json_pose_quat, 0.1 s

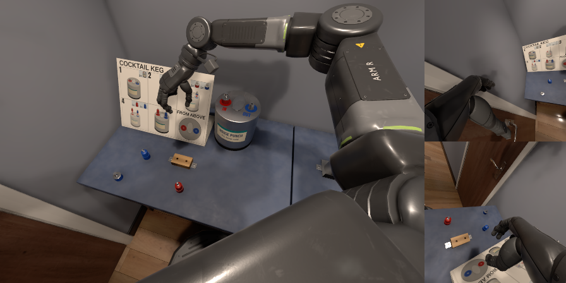R 501 -99 253, 0 -1 -100, 2 100 -1, 44, tips 15 18 124, 24 76 125, 6 76 125, -10 40 66, -22 39 59. L 344 354 611, 0 0 -100, -100 0 0, 96, tips 15 12 123, 21 -106 124, 4 -106 125, -13 -107 122, -28 -104 102. Base. Head -23 54. Camera 59 -28 661, 53 -23 -81, -40 -92 0
{"right": {"position": [0.501, -0.099, 0.253], "rotation": [0.001, -0.012, -1.000, 0.004], "gripper": 0.044, "thumb": [0.015, 0.018, 0.124], "index": [0.024, 0.076, 0.125], "middle": [0.006, 0.076, 0.125], "ring": [-0.010, 0.040, 0.066], "little": [-0.022, 0.039, 0.059]}, "left": {"position": [0.344, 0.354, 0.611], "rotation": [0.000, 0.707, -0.707, -0.002], "gripper": 0.096, "thumb": [0.015, 0.012, 0.123], "index": [0.021, -0.106, 0.124], "middle": [0.004, -0.106, 0.125], "ring": [-0.013, -0.107, 0.122], "little": [-0.028, -0.104, 0.102]}, "base": [0.000, 0.000, 0.000], "head": [-0.408, 0.950]}

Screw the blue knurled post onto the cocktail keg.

{"right": {"position": [0.496, -0.048, 0.236], "rotation": [-0.001, -0.029, -1.000, 0.001], "thumb": [0.014, 0.017, 0.124], "middle": [0.006, 0.077, 0.125], "little": [-0.021, 0.039, 0.060]}, "left": {"position": [0.344, 0.355, 0.611]}}
